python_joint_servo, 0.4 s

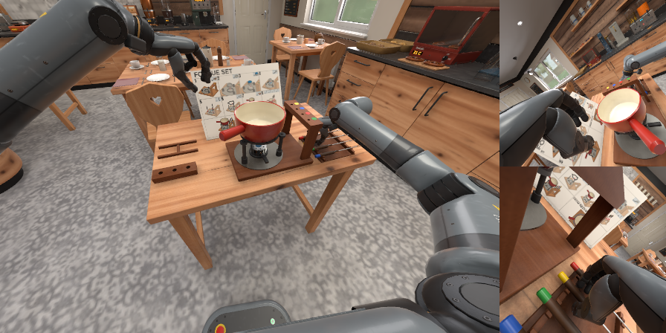R joints 45 62 -35 76 73 -57 -8, 705 -393 832, 4 -6 -100, 92 38 1, 25, tips 17 26 123, 25 68 125, 6 67 124, -13 40 66. L joints 75 62 -41 104 91 -59 10, 628 62 1126, 21 -27 -94, -61 72 -34, 26, tips 17 -25 123, 25 -68 125, 6 -68 124, -13 -40 67. Torso joints 531. Base. Camera 129 -11 1288, 70 -9 -71, -13 -99 0
right.servo_j([0.785, 1.077, -0.614, 1.335, 1.277, -1.001, -0.140])
right.gripper.move(0.025)
right.move_thumb(0.017, 0.026, 0.123)
right.move_index(0.025, 0.068, 0.125)
right.move_middle(0.006, 0.067, 0.124)
right.move_ring(-0.013, 0.040, 0.066)
left.servo_j([1.314, 1.089, -0.710, 1.809, 1.580, -1.035, 0.175])
left.gripper.move(0.026)
left.move_thumb(0.017, -0.025, 0.123)
left.move_index(0.025, -0.068, 0.125)
left.move_middle(0.006, -0.068, 0.124)
left.move_ring(-0.013, -0.040, 0.067)
torso.move(0.531)
base.move(0.000, 0.000, 0.000)

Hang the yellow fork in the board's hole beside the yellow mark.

right.servo_j([0.788, 1.073, -0.617, 1.328, 1.279, -1.005, -0.142])
right.gripper.move(0.015)
right.move_thumb(0.017, 0.031, 0.123)
right.move_index(0.025, 0.061, 0.125)
right.move_middle(0.006, 0.061, 0.124)
left.servo_j([1.315, 1.088, -0.711, 1.807, 1.580, -1.036, 0.174])
left.move_thumb(0.017, -0.026, 0.123)
left.move_index(0.026, -0.068, 0.125)
left.move_middle(0.006, -0.068, 0.125)
